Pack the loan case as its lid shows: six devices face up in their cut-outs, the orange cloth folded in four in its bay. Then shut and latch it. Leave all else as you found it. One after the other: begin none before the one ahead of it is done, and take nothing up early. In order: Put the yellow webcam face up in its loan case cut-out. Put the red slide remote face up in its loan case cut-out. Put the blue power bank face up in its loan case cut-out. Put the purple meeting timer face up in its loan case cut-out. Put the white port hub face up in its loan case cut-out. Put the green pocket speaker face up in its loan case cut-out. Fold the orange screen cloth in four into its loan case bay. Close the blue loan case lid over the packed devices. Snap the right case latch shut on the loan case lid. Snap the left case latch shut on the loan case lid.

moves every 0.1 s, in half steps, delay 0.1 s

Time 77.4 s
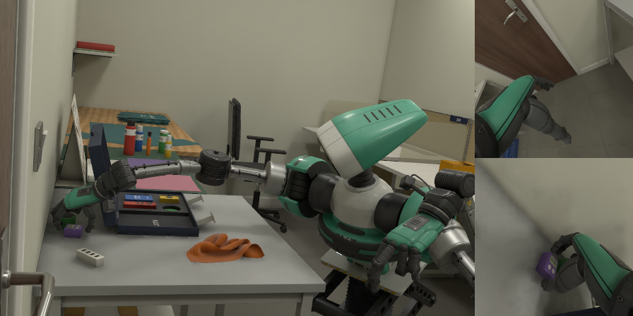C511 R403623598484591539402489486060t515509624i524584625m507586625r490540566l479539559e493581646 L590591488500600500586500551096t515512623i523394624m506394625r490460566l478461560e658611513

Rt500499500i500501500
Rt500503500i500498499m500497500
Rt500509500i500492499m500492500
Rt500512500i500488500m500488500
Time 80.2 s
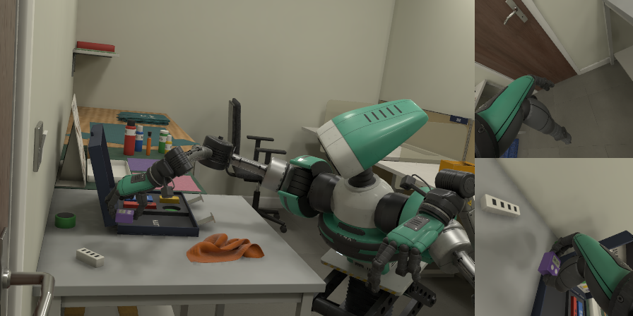C511 R440607594483591539402488485040t515519624i524574625m507575625r490542556l478542551e494572662 L590591488500600500586500551096t515512623i523394624m506394625r490460566l478461560e658611513

R604486452500472498500
R604488436500466498500e503486476
R601490429500464498500e505482468
R599488429500464498500e506482460
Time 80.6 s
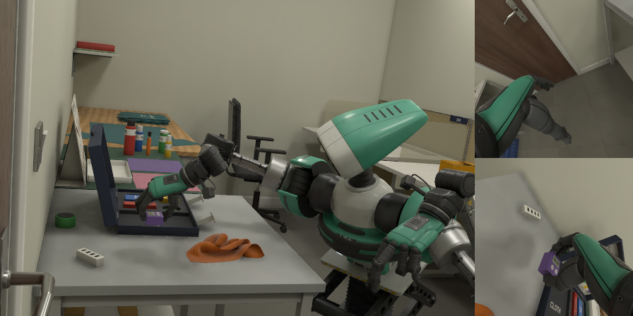C511 R461605585476591535406488468040t515519624i524574625m507575625r490542556l478542551e494570661 L590591488500600500586500551096t515512623i523394624m506394625r490460566l478461560e658611513

R599490429500464498500e507486452
R601490429500464498500e509484451
R599490429500464498500e512484447
R599488429500464500500e514484445
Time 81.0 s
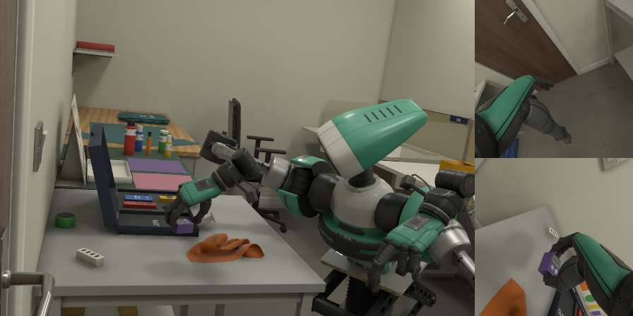C511 R481603570469590529417489445040t515519624i524574625m507575625r490542556l478542551e495566652 L590591488500600500586500551096t515512623i523394624m506394625r490460566l478461560e658611513

R599490429500466500500e518482442
R599490429498466498500e521486440
R597488429498464498500e522488443
R597488431498464500500e525492441
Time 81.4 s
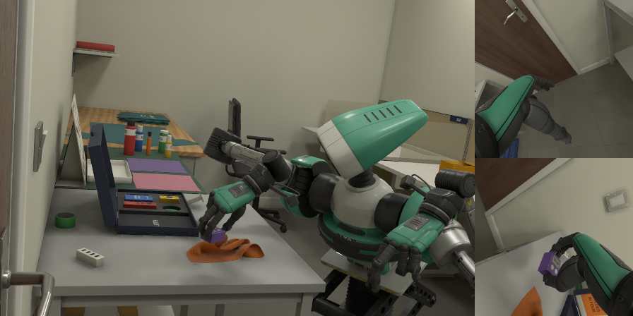C511 R501601554463590520433489426040t515519624i524574625m507575625r490542556l478542551e499563640 L590591488500600500586500551096t515512623i523394624m506394625r490460566l478461560e658611513

R592490436500466500500e526492445
R558494460500478500500e519492466
R523498483e505498491
hold
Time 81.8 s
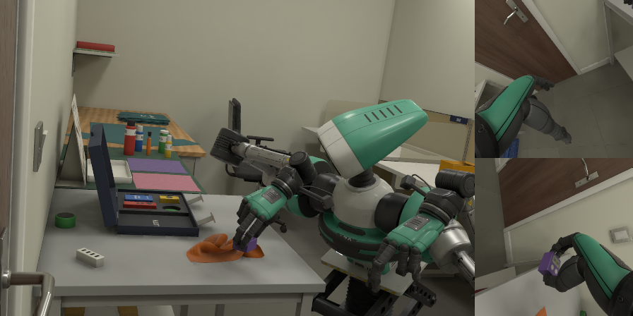C511 R519599541459590512452489413040t515519624i524574625m507575625r490542556l478542551e504561629 L590591488500600500586500551096t515512623i523394624m506394625r490460566l478461560e658611513

R498498502
hold
B500497494
B500491484
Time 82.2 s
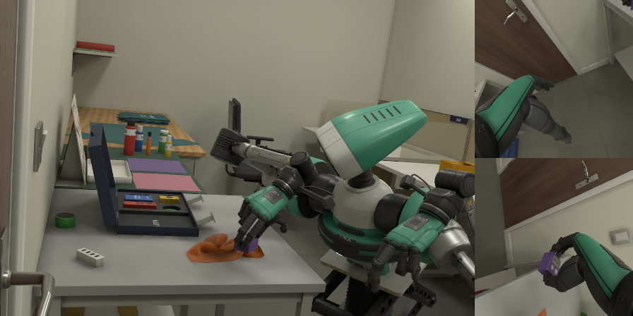C511 R519599541459590511452489413040t515519624i524574625m507575625r490542556l478542551e504561629 L590591488500600500586500551096t515512623i523394624m506394625r490460566l478461560e658611512

B499483471
R493500505498500498500t504531491i498484496 B499476460
B498470449
B498465440
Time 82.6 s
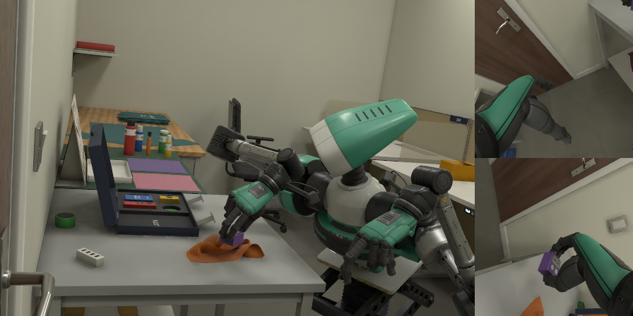C511 R508599553460590514445489417040t515519624i524574625m507575625r490542556l478542551e499561642 L575591495500600500590500544096t515512623i523394624m506394625r490460566l478461560e644611515

B497460432
R500498504 B496457425
B496455421
B496454419
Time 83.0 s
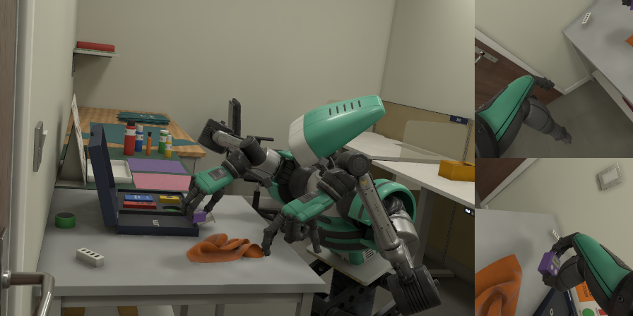C511 R482599590464591521431489429040t516519624i523574625m507574625r490542556l478542551e491561679 L537592520500600500597500526096t515512623i523394624m506394625r490460566l478461560e609611526

B496453419
B495453420
B496455423
B496459428
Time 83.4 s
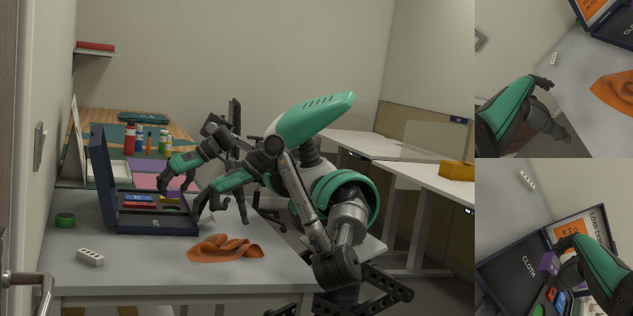C511 R462599640470591529416489447040t516519624i523574625m507574625r490542556l478542551e492561725 L499591560500600500600500503096t515512623i523394624m506394625r490460566l478461560e571611549

B497463435
B498468444
B499474454
Rt501531491m499485495 B499480464
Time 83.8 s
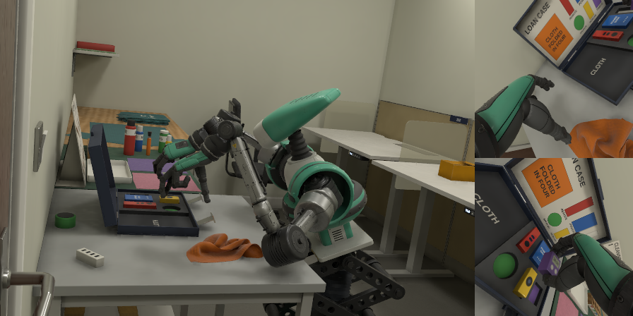C511 R455599684476591534407489464040t516519624i523574625m507574625r490542556l478542551e500561761 L476591598500600500599500484096t515512623i523394624m506394625r490460566l478461560e544611573

B499486476
B500493489
hold
hold
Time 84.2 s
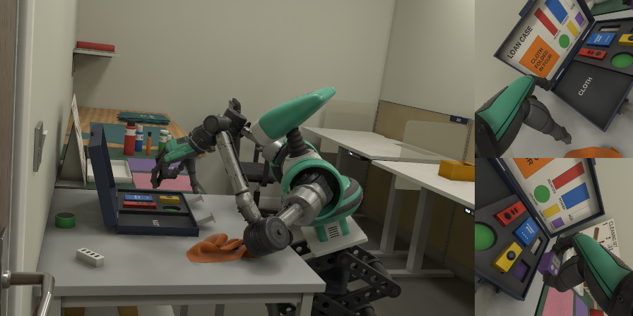C511 R454599702478591536405489471040t515519624i523574625m506574625r490542556l478542551e505561775 L469591615500600500597500476096t515512623i523394624m506394625r490460566l478461560e535611584

hold
hold
hold
hold
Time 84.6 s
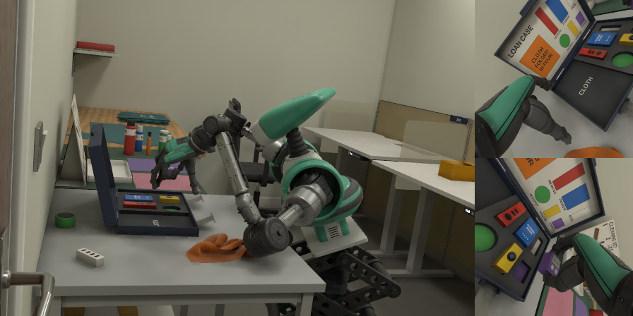C511 R454599701478591536405489471040t515519624i523574625m506574625r490542556l478542551e505561775 L469591614500600500597500477096t515512623i523394624m506394625r490460566l478461560e535611584

hold
E505500
E524500
E554500
E589500
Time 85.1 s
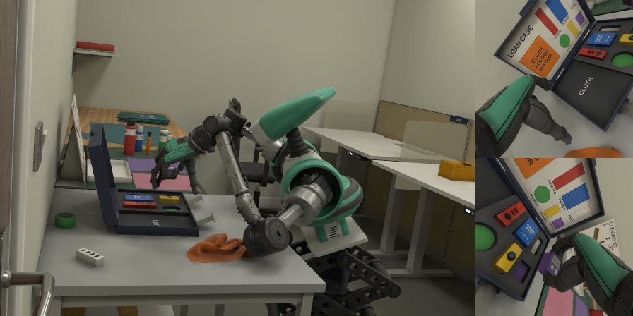C511 R454599701478591536405489471040t515519624i523574625m506574625r490542556l478542551e505561775 L469591614500600500597500477096t515512623i523394624m506394625r490460566l478461560e535611584

E619500
E638500
E645500
E637501
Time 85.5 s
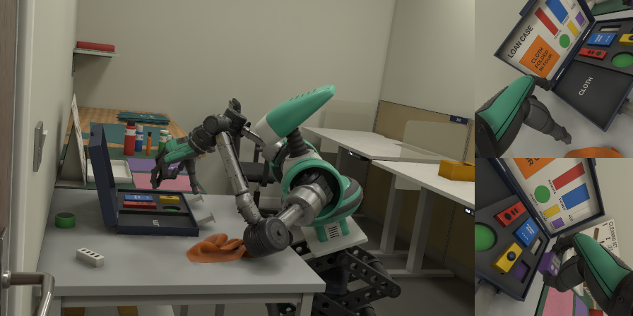C511 R454599701478591536405489471040t515519624i523574625m506574625r490542556l478542551e505561775 L469591614500600500597500477096t515512623i523394624m506394625r490460566l478461560e535611584

E617501
E584500
hold
hold
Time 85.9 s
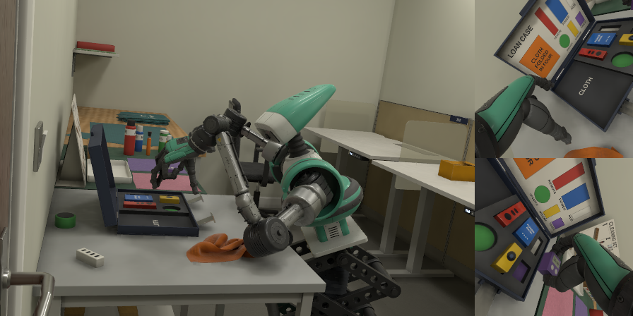C511 R454599701478591536405489471040t515519624i523574625m506574625r490542556l478542551e505561775 L469591614500600500597500477096t515512623i523394624m506394625r490460566l478461560e535611584

hold
hold
hold
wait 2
R506548506500502500500
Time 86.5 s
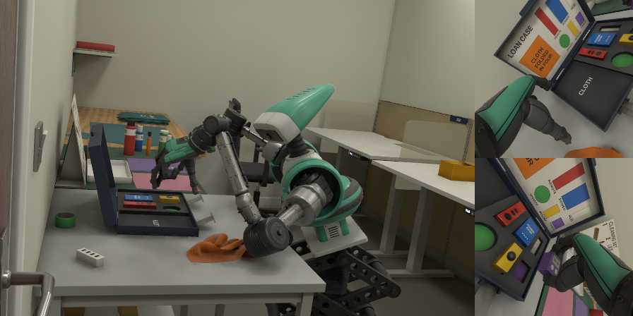C511 R454599701478591536405489471040t515519624i523574625m506574625r490542556l478542551e505561775 L469591614500600500597500477096t515512623i523394624m506394625r490460566l478461560e535611584

R511590510500504500500
R509578510
R505528504500502500500
hold
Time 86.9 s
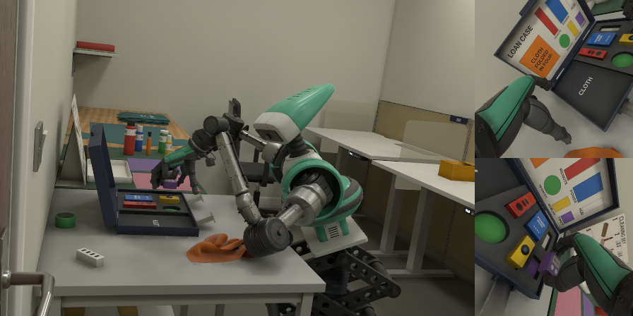C511 R455611703479591536404489472040t515519624i523574625m506574625r490542556l478542551e503567776 L469591614500600500597500477096t515512623i523394624m506394625r490460566l478461560e535611584

hold
hold
Le521480482
Le543460464
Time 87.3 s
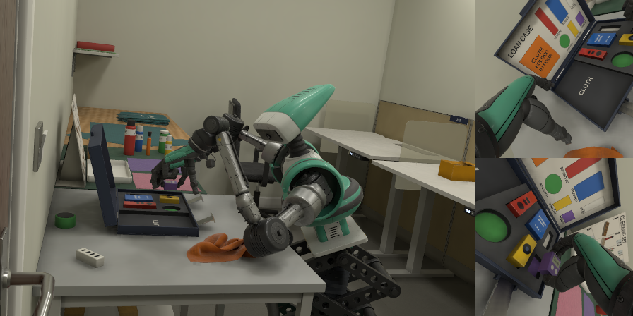C511 R456612703479591537404489473040t515519624i523574625m506574625r490542556l478542551e503567776 L469591614500600500597500477096t515512623i523394624m506394625r490460566l478461560e535611584

Le550448461
Le548448466
L499498502e544448473
Le539452480
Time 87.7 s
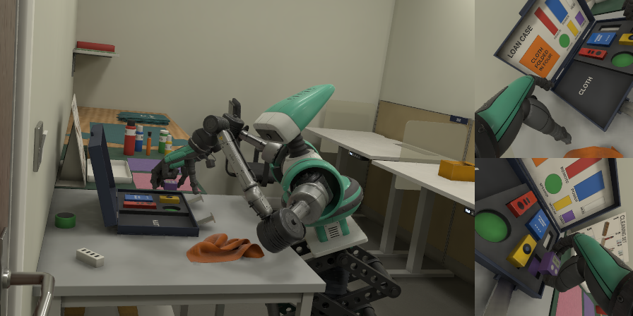C511 R456612703479591537404489473040t515519624i523574625m506574625r490542556l478542551e503567776 L469591614500600500597500477096t515512623i523394624m506394625r490460566l478461560e544602577

Le533458484
Re504496499 Le530464487
Le524470492
Le519472494
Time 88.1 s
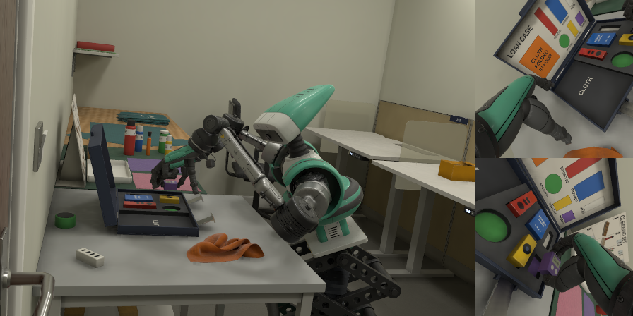C511 R456612703479591537404489473040t515519624i523574625m506574625r490542556l478542551e503567776 L469591614500600500597500477096t515512623i523394624m506394625r490460566l478461560e550593574

hold
hold
Rt501531491i499484496
hold
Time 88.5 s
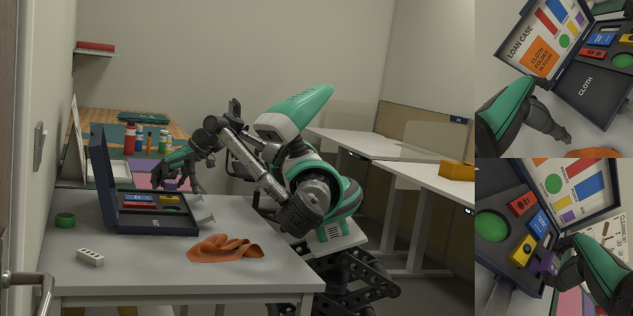C511 R456612703479591536404489473040t515519624i523574625m506574625r490542556l478542551e503566776 L469591614500600500597500477096t515512623i523394624m506394625r490460566l478461560e553589573

hold
R495516502493502485500 L473512463500478500500t500495501i500508501m500505500e500496500
R490532505489504473500 L445524427500456500500t500490501i500514501m500511500
R490534505490502480500 L431530409500444500500t500489501i500514500m500512500
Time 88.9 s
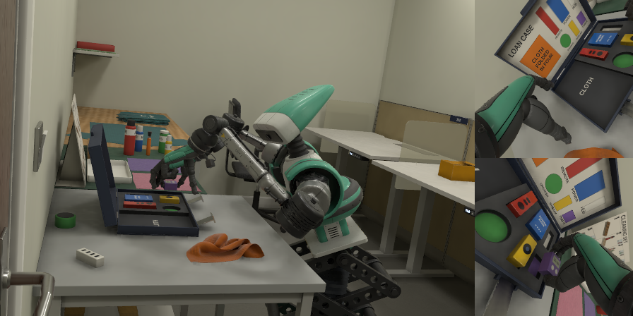C511 R456613703483592535404492474040t514519624i524574625m506574625r490542556l478542551e503567777 L467592611500600500598500482096t515511623i523397625m506395625r490460566l478461560e553589573

R495524502495500492500 L429532408498444499500t500487500i501511500m500512500
R497512503 L430532407497444501500t500488500i501512500m500512500
R495508502501500503500 L431530407497444501500t500488500i500506500m500512500
R498510499510500514500 L431530409499442502500t500494500i500505500m500510500
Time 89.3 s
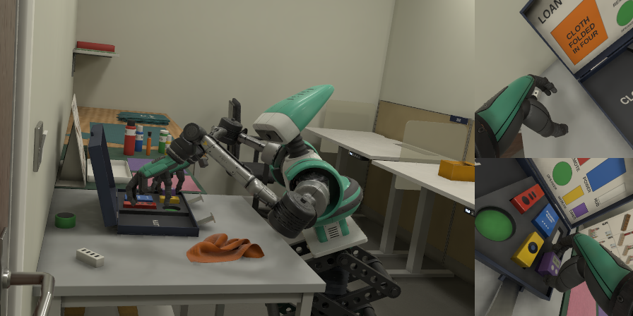C511 R454618703492595531403500475040t514519624i524574625m506574625r490542556l478542551e502571778 L452598592501600501598499521067t515495624i524415625m506411625r490460566l478461560e547591575

R503512497515500524500 L429530408499442502500t500496500i500504500m500505500
R506510496512500519500 L430532407497442501500t500497500m500503500
R504506499t502524495i499489498m499488497 L431530409497444501500t500496500
Rt501508499i500496499m500496499 L433528414497446501500t500495500i500502500m500503500r500500499l501500499
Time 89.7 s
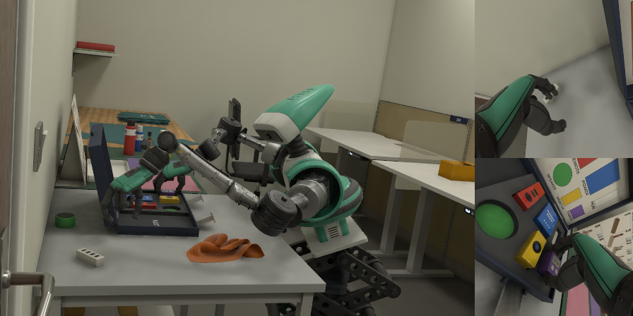C511 R454620703481591538404491474040t514519624i524574625m506574625r490542556l478542551e502570776 L438605573500600501582499558052t515488624i524421625m506421625r490460566l478461560e535592580

Rt501499500i500501500m500501500 L436528419497450501500t500499500i499500500m500501500r499500500l501500500
Rt501499500i500501500 L456520444497464501500t499500500i500499500r499500500
Rt501498500i500502500m500501500 L481508476t500501500i500499500m500499500r500500501
R502502501t501498500i500502500m500502500 Lr501500500
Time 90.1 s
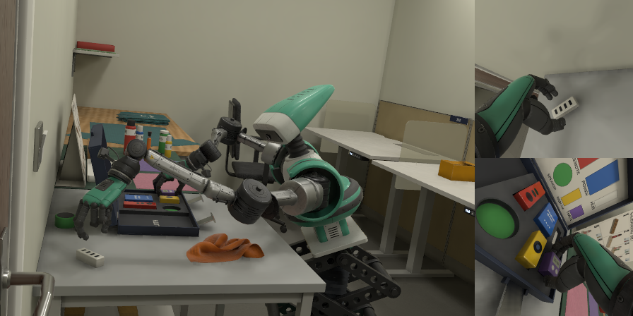C511 R454620703481590538404490474044t513517624i524576625m506576626r490542556l478542551e501570775 L426610557501600501558499581048t515485624i523422625m506422625r490460566l479461560e520589592

Rt501493500i500505500m500505500r500499501l500499501
Rt502494500r500497503
Rt503494500i500502500m500502499r500499506l501498505
R502480501i500499500m500499499r500499505l501499503e506484502
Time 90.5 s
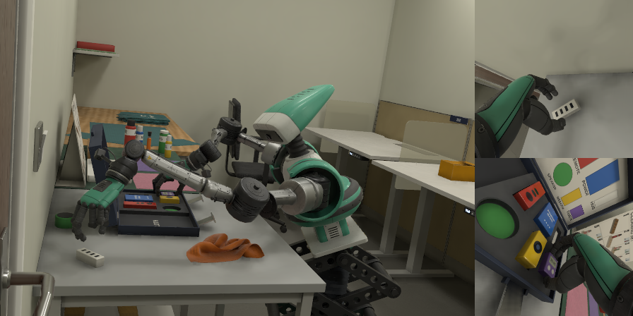C511 R454621703481590538404490474051t513515624i524580625m506581626r490541557l478541552e501570775 L426610557500600500557500582049t515485624i524421625m506422625r491460566l479461560e520589592

R502452505t504496501i500499500m500499500l501499505
R504434529496500501500t501500500r500500502l500499504
R509440565494500498500t500502500r500500502l500499504
R508450594491498495500t499503500r500500502l500500502
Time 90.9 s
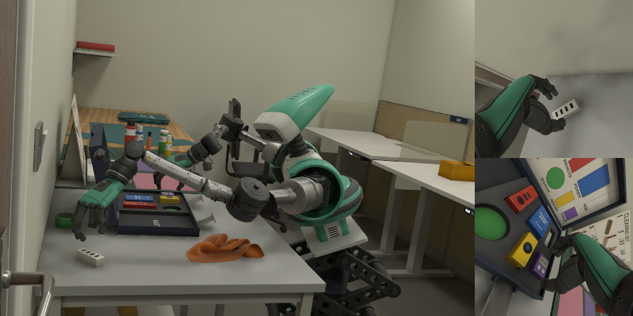C511 R455613705481591537404490474054t516511624i524580625m506580625r490540563l479539557e504567778 L426610556500600500557500582049t515485624i524421625m506422625r491460566l479461560e520589592

R509464610488498493500r500500502e562506610
R512474615486498493500r500500502 L500498500
R514476615486498491500
R512476615488498491500
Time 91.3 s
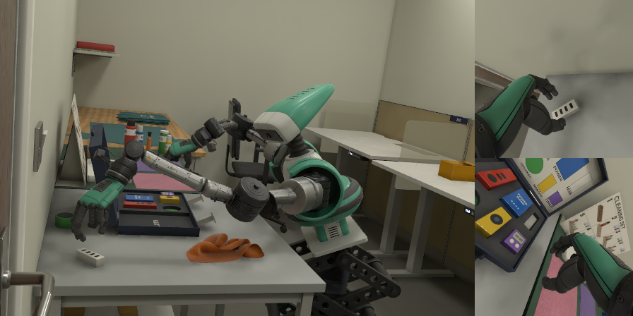C511 R457605726484594529404492474051t515514624i524580625m506580625r490540565l479539559e515568800 L426610557500600500557500582049t515485624i524421625m506422625r491460566l479461560e520589593

R511476617488500491500
R511476617486500491500
R511476617486498493500
R511476617488498493500
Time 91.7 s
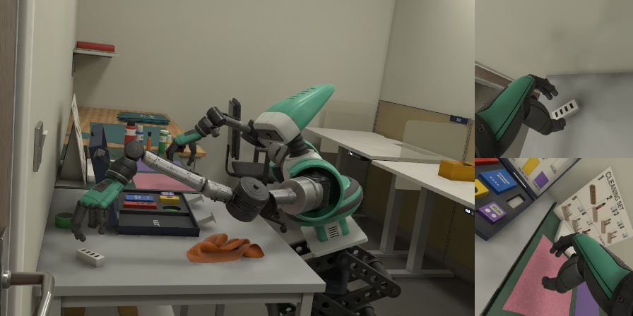C511 R460600750490598520404495473051t515514624i524580625m506580625r490540566l479539559e533576817 L426611556500600500557500582049t515485624i524421625m506422625r491460566l479461560e520589593

R512476615488500493500
R512476615486500491500
R511476617486498491500
R511476617486498491500
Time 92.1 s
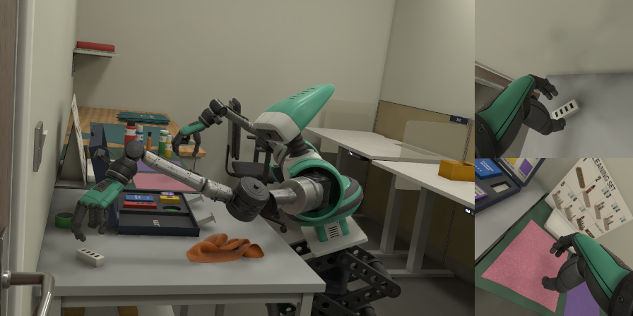C511 R462596774495599509404497473051t515514624i524580625m506580625r490540566l479539559e549582824 L426610556500600500557500582049t515485624i524421625m506422625r491460566l479461560e520589593

R512476615488498493500
R509482582491500495500
R503492537
hold
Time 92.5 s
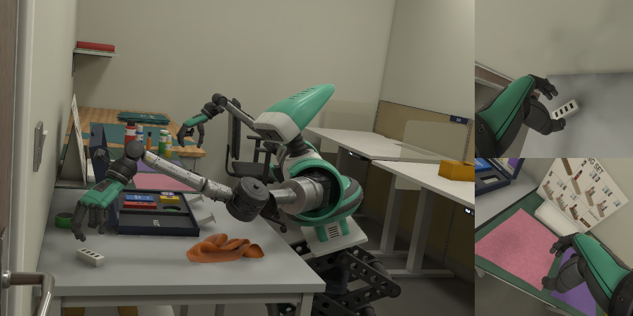C511 R465591795499600500404499471051t515514624i524580625m506580625r490540566l479539559e557585827 L426610557500600500557500582049t515485624i524421625m506422625r491460566l479461560e520589593

hold
hold
hold
hold
L502498501
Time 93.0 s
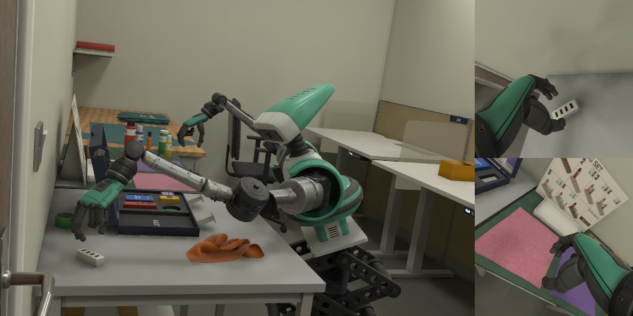C511 R465591796500600500404500472051t515514624i524580625m506580625r490540566l479539559e557585827 L426610557500600500557500582049t515485624i524421625m506422625r491460566l479461560e520589593

hold
hold
L505530493t500499500i500501500m500501500
L507558488
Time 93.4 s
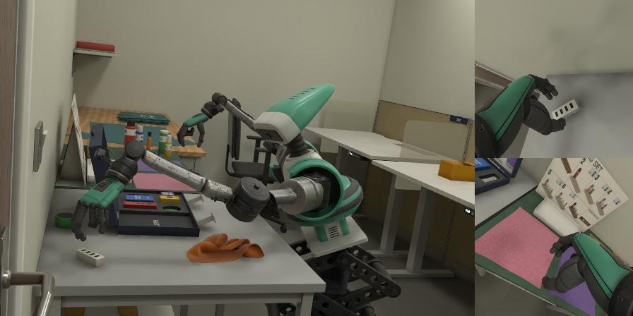C511 R465591796500600500404500472051t515514624i524580625m506580625r490540566l479539559e557585827 L426610557500600500557500582049t515485624i524421625m506422625r491460566l479461560e520589592

L507564488t500491499i500504500m500504499r499500499l500500499
L502544494t500498500i500502500m500502500r499500500
R502498501 L502522501t500495500i500503500m500503500
L501506503t501488498i499507499m500507499r500500498l500500498
